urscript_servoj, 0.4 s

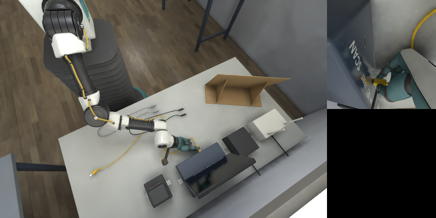R joints -7 47 69 44 -17 -165, 424 -669 840, 92 -39 -3, 0 9 -100, 0, tips 9 38 123, 16 58 126, 7 45 62, -10 43 56, -22 42 51. Torso joints 408. Base. Camera 210 -728 1682, 12 37 -92, 96 -28 1
servoj([-0.1299, 0.8286, 1.2000, 0.7663, -0.3006, -2.8760])
rq_move(255)
set_thumb([0.009, 0.038, 0.123])
set_index([0.016, 0.058, 0.126])
set_middle([0.007, 0.045, 0.062])
set_ring([-0.010, 0.043, 0.056])
set_little([-0.022, 0.042, 0.051])
set_torso([0.408])
set_base([0.000, 0.000, 0.0000])

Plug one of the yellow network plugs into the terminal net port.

servoj([-0.0931, 0.8317, 1.1629, 0.8205, -0.3076, -2.9512])
set_thumb([0.018, 0.064, 0.112])
set_index([0.021, 0.030, 0.112])
set_middle([0.007, 0.045, 0.063])
